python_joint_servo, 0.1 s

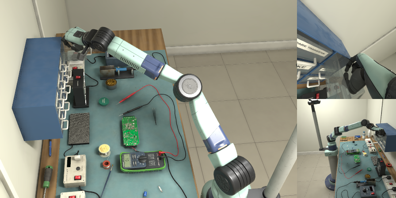R joints -119 -57 -105 33 -79 47 6, 635 -576 394, 26 -44 -86, 76 -46 46, 0, tips 18 36 106, 20 53 109, 7 45 64, -11 43 56, -22 41 52. Camera 446 715 1372, -9 -69 -72, -99 11 2
arm.servo_j([-2.069, -0.988, -1.831, 0.567, -1.379, 0.819, 0.112])
arm.gripper.move(0.000)
arm.move_thumb(0.018, 0.036, 0.106)
arm.move_index(0.020, 0.053, 0.109)
arm.move_middle(0.007, 0.045, 0.064)
arm.move_ring(-0.011, 0.043, 0.056)
arm.move_little(-0.022, 0.041, 0.052)

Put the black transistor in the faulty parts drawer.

arm.servo_j([-2.049, -0.988, -1.835, 0.604, -1.384, 0.804, 0.137])
arm.move_thumb(0.018, 0.040, 0.104)
arm.move_index(0.020, 0.049, 0.107)
arm.move_ring(-0.010, 0.043, 0.056)
arm.move_little(-0.021, 0.041, 0.052)
